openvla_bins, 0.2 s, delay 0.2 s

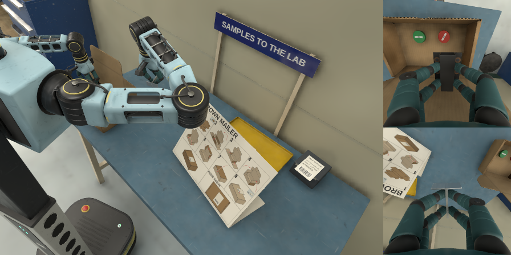R -134 -190 969, 5 47 88, -91 -33 24, 0, tips 19 -8 131, 19 7 131, -19 8 131, -19 -7 131. L -496 -220 1254, -1 64 77, -77 -49 40, 20, tips 18 18 130, 19 -18 130, -19 -18 131, -19 18 131. Base. Camera 956, 6 -68 -73

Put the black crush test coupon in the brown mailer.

128 128 128 128 128 128 1 128 128 128 128 128 128 128 128 128 128 128 128 126 147 149 128 128 128 12 128 128 128 128 128 128 128 128 128 128 128 128 128 128 128
